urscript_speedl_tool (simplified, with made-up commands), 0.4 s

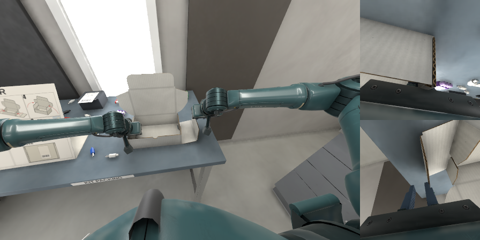R 97 362 435, -6 80 60, -99 0 -11, 25. L -223 431 395, -7 83 56, -99 0 -12, 9. Base. Camera 452, 0 66 75, 100 0 0

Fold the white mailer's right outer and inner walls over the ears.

right: speedl(in_tool([-0.037, 0.090, -0.051, 0.00, 0.01, 0.00]), a=5)
right: rq_move(129)
left: speedl(in_tool([0.000, 0.000, 0.000, 0.00, 0.00, 0.00]), a=5)
left: rq_move(255)
set_base([0.000, 0.000, 0.000])
